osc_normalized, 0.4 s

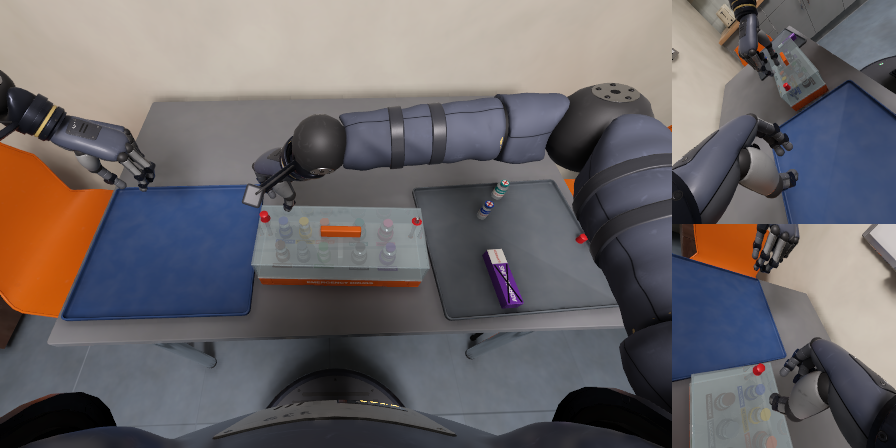R 475 104 901, 0 0 -100, 69 73 0, 15, tips 15 26 124, 16 68 125, 6 44 73, -9 40 66, -22 39 59. L 508 387 913, 0 0 -100, -7 100 0, 26, tips 15 -26 124, 24 -67 126, 7 -67 125, -10 -40 66, -21 -39 59. Base. Head -1 58. Camera 119 1 1376, 53 -1 -85, -1 -100 0

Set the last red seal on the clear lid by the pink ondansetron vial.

[-0.001, -0.588, 0.036, 0.008, 0.002, -0.150, 0.68, 0.000, 0.000, 0.000, 0.000, 0.000, 0.000, 0.005, -0.001, 0.007, 0.000, 0.000, 0.000, 0.000, 0.000, 0.000, 0.000, 0.000, 0.000, 0.000, 0.000, 0.000, 0.44, 0.000, 0.000, 0.000, 0.000, 0.000, 0.000, 0.000, 0.000, 0.000, 0.000, 0.000, 0.000, 0.000, 0.000, 0.000, 0.000, 0.000, 0.000, 0.000, 0.000]
